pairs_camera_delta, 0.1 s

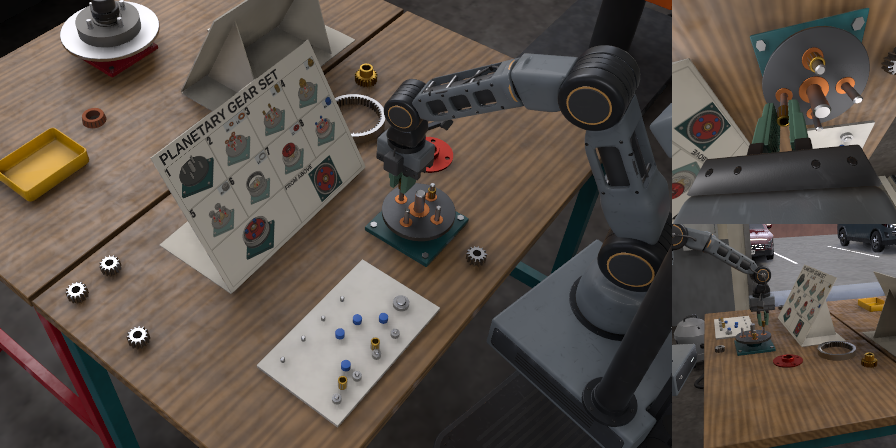R 129 -84 1508, 1 66 75, 78 47 -42, 15. Base. Camera 1189, 0 -65 -76

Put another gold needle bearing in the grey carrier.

position x=+0 y=+14 z=+16 grip=-7
